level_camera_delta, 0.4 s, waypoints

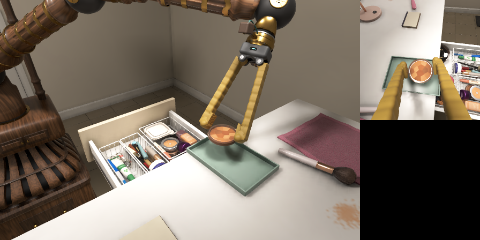R 97 339 491, -42 77 -48, -78 -4 62, 74. Camera 1296, -2 54 84, 100 3 0

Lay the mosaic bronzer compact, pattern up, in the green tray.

R517518475499494499494
